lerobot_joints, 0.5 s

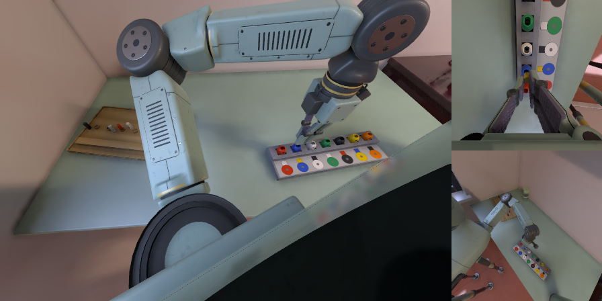R joints 3 112 66 120 59 98 -24, 352 -339 102, 0 0 -100, -97 26 0, 9. Torso joints 604. Base. Head -27 57. Camera 218 -31 428, 48 -24 -84, -45 -89 0
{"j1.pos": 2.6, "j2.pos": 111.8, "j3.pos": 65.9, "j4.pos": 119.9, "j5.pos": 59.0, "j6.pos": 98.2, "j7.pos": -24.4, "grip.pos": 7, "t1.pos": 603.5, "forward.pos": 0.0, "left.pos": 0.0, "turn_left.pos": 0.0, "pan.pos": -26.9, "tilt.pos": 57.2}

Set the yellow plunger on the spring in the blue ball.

{"j1.pos": 2.3, "j2.pos": 110.5, "j3.pos": 67.9, "j4.pos": 121.8, "j5.pos": 60.9, "j6.pos": 96.6, "j7.pos": -24.3, "grip.pos": 0, "t1.pos": 603.5, "forward.pos": 0.0, "left.pos": 0.1, "turn_left.pos": 0.0, "pan.pos": -26.8, "tilt.pos": 57.2}
